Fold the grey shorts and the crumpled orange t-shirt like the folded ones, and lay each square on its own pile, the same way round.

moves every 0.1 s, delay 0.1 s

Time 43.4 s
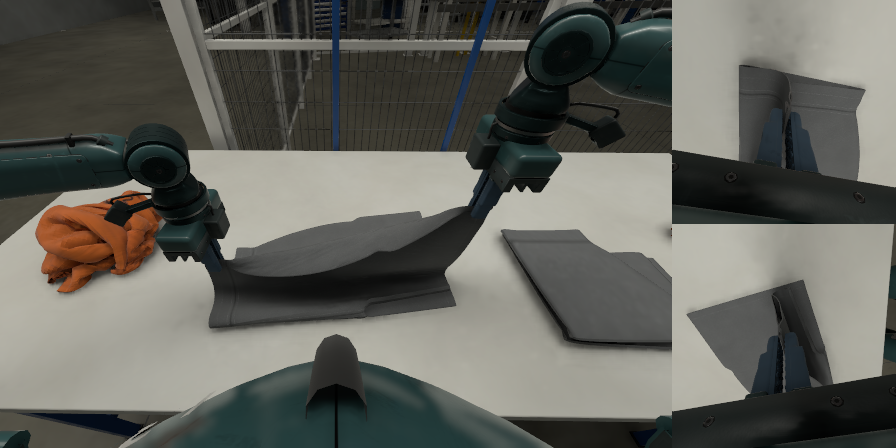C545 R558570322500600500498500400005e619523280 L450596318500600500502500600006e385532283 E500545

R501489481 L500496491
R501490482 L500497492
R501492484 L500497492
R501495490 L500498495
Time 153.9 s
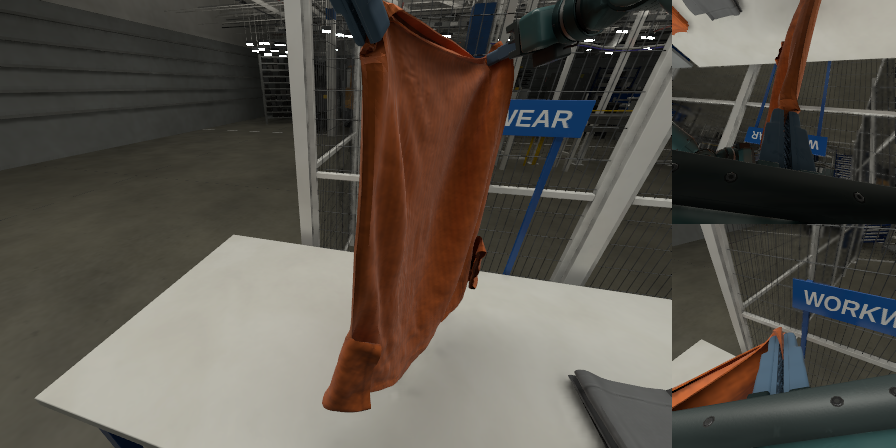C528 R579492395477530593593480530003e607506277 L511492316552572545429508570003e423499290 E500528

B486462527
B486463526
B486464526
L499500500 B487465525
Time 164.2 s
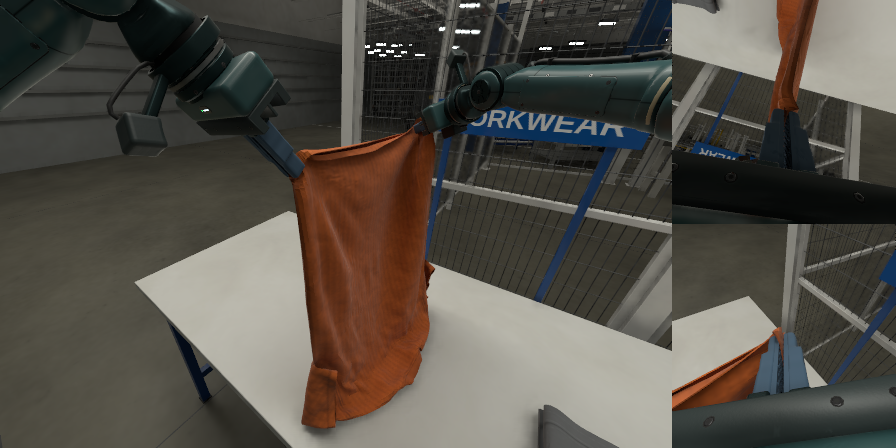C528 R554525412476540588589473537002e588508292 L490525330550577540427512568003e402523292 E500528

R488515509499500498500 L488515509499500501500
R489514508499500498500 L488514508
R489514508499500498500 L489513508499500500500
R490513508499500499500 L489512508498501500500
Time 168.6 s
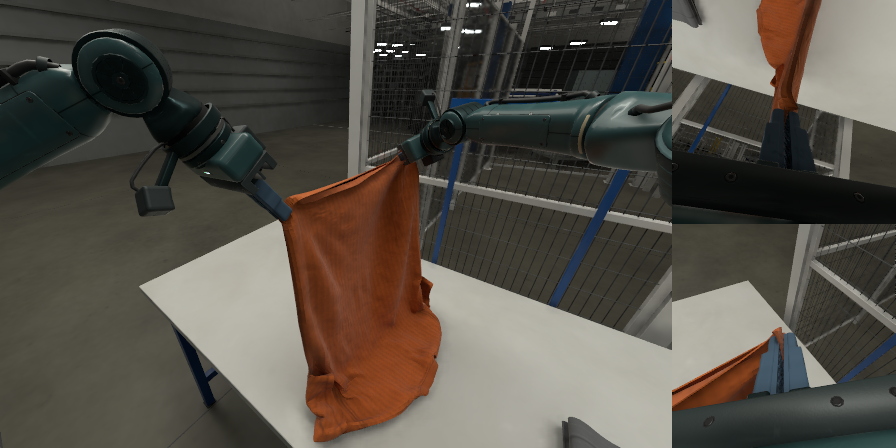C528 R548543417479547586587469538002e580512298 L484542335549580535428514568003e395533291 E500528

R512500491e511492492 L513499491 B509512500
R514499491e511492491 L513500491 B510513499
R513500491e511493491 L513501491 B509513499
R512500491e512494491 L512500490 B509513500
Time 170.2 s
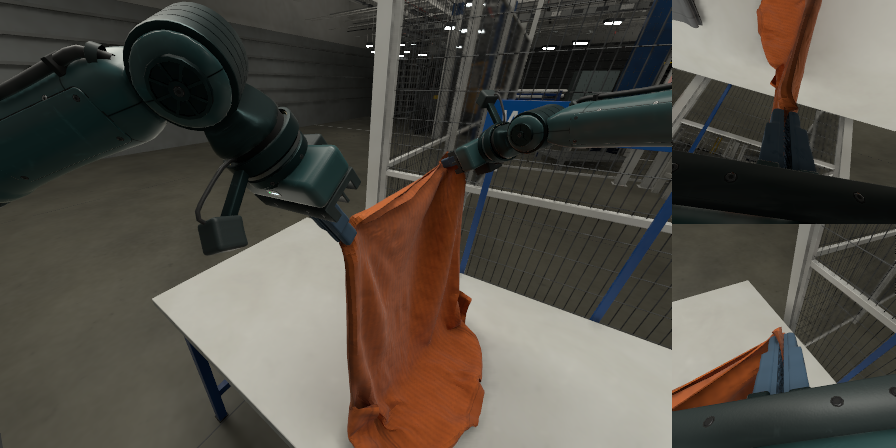C528 R570543401479547586587469538002e600504282 L507542318549580535428514568003e410525298 E500528

R507501495 L508500495 B506508500
R507499495 L507499495 B505507500
R506500496 L505499496 B504506500
R505500496 L504500496 B503505500
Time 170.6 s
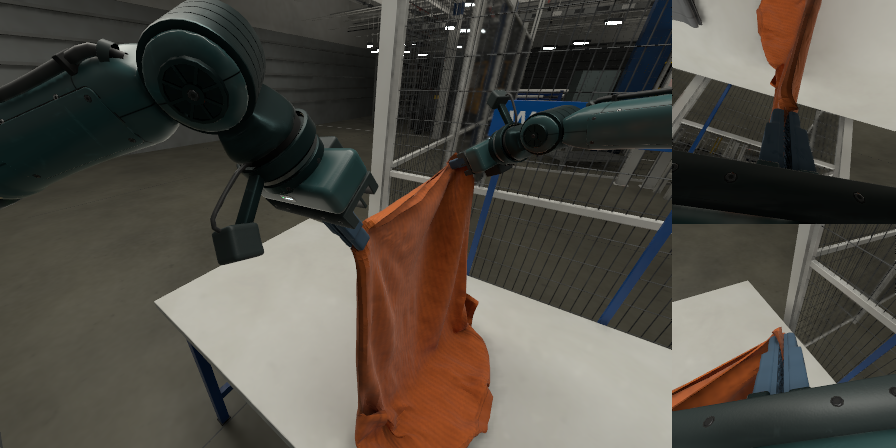C528 R574543398479547586587469538002e603504279 L510543316549580535428515568003e413524299 E500528

R504500497 L504500497 B503504500
R502500498 L502500498 B502502500
R501500499 L501500499 B501501500
hold
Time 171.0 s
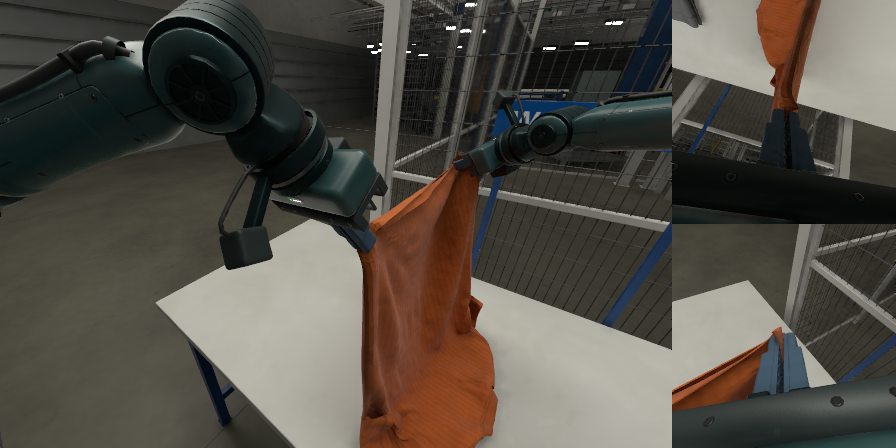C528 R575543397479547586587469538002e605504278 L512543315549580535428515568003e414523299 E500528

hold
hold
hold
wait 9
R497504502 L497504502
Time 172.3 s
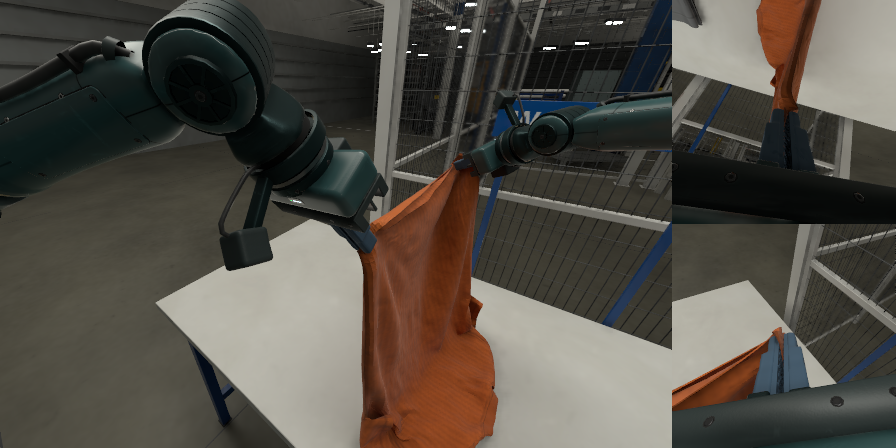C528 R575543397479547586587469538002e605504278 L512543315549580535428515568003e414523299 E500528

R493509505499500499500 L493508505499500500500
R492511507499500498500 L491510506
R491511507499500498500 L492511506499500500500
R492511507499499499500 L492512506499501500500
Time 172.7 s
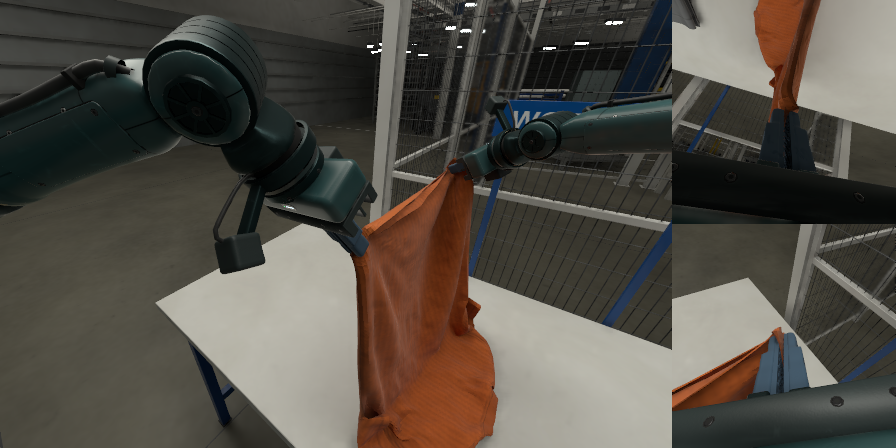C528 R573546398480548585587468539002e602504280 L510545316549580534428515568003e412526299 E500528

R492511507499499499500 L491511506499501501500
R491512508499500499500 L490512507
R489513508498500498500 L489513508499500500500
R489515508 L489514508498500500500
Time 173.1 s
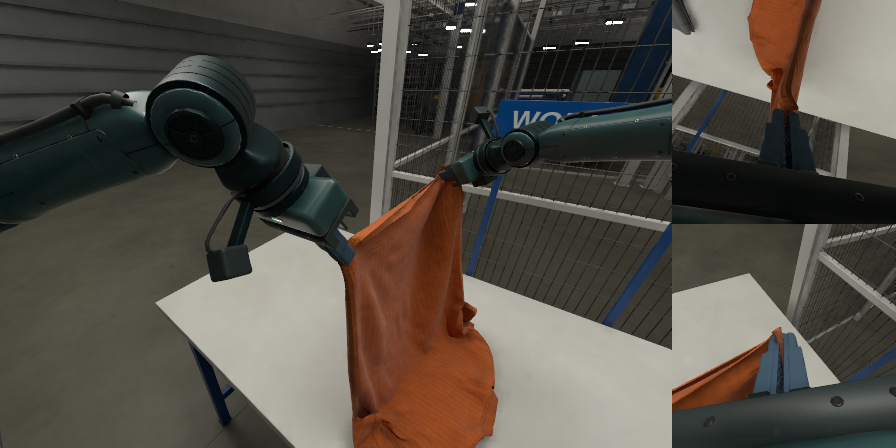C528 R570550401480550584586468540002e598506284 L506550319549581533429515569003e408530298 E500528

R488516509499499498500 L488515509
R489516510498499498500 L488516509499501500500
R488516510498500498500 L488516509498501500500
R487517510499500498500 L487517510
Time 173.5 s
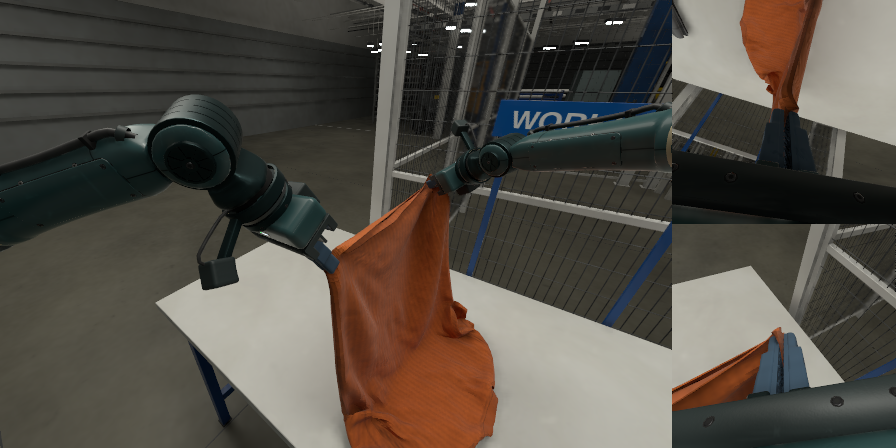C528 R564558406480553583585466542002e593510290 L501557323549582531429517569003e403536297 E500528

R486518510499500498500 L486518510498500501500
R486518510498500498500 L486518510
R486518510498500498500 L486518510498501500500
R486518510499500498500 L486517510
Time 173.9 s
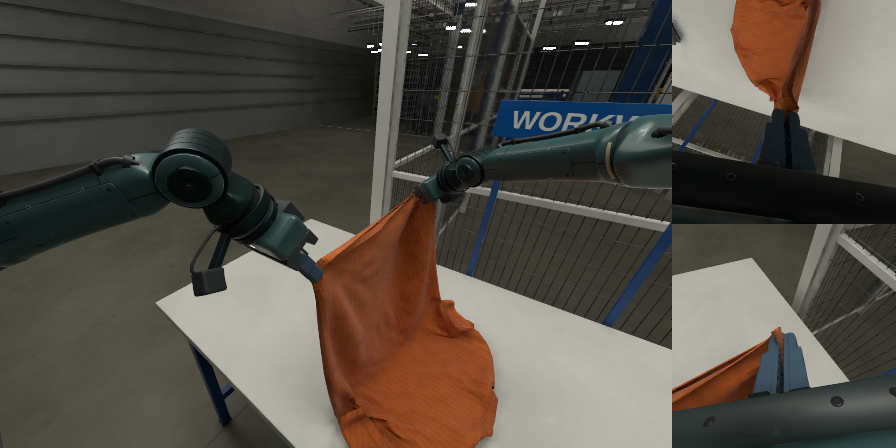C528 R559565410482555582584465542002e586514296 L496564327548583528429518569003e399541294 E500528

R486518509499500498500 L487517510499500501500
R486518509498500498500 L487518510498500501500
R487517509498500498500 L487517509e492506493
R488516509499500498500 L487516509499500500500
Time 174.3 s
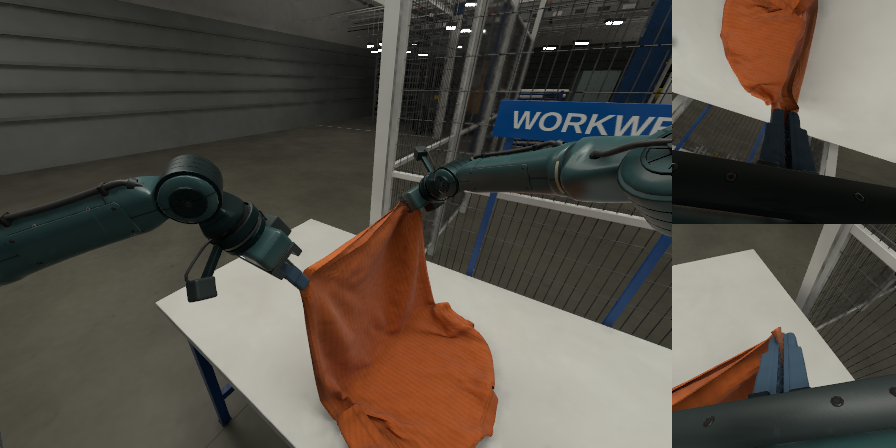C528 R552574415484558580583464543002e579520301 L489573333548584525430519569003e395546292 E500528

R489515508499500498500 L488515509499500500500
R489515508499500498500 L489514508498500500500
R490514508499500498500 L490513508
R491513507499500498500 L490513507499500501500
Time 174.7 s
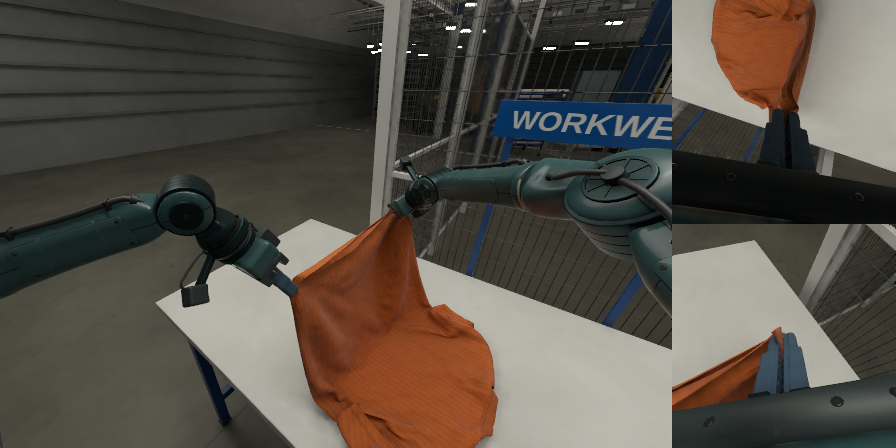C528 R547581419485560579581462544002e573528305 L484580337548584523430521568003e392549289 E500528

R491512507499499499500 L491512506499501501500
R492511507499500499500 L492511506
R492511507499500499500e487524504 L492511506499500500500
R492510507499500498500 L492510506
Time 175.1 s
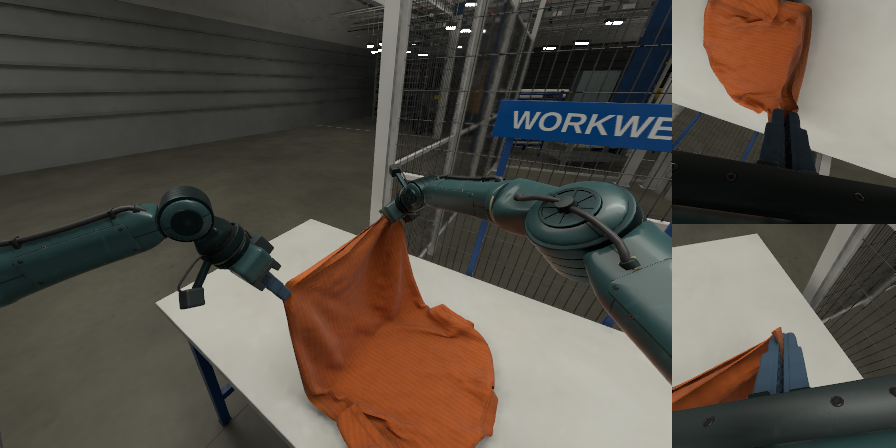C528 R543586422486562577581462545002e567536308 L480586340548585522431521569003e391551288 E500528

R494510505 L493509505499500500500
R496506503 L495506503
R499502501500500500500
hold
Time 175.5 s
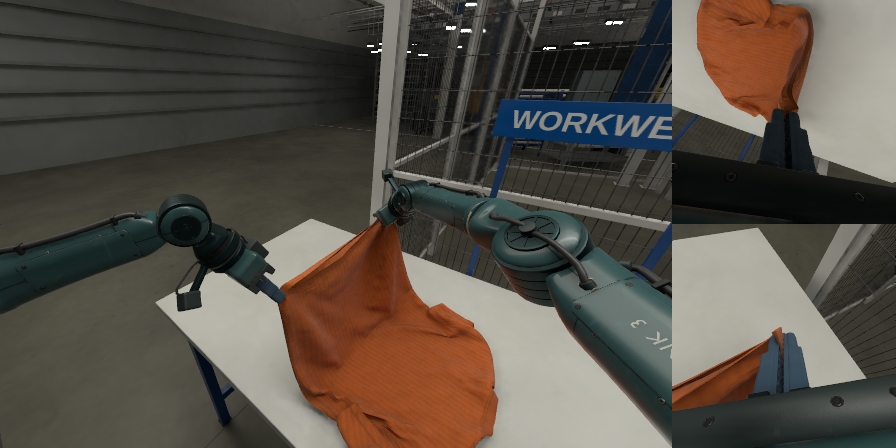C528 R540590424487563577580461545002e561545309 L477589342548585521431522569003e390553287 E500528

hold
hold
hold
L501499500
hold
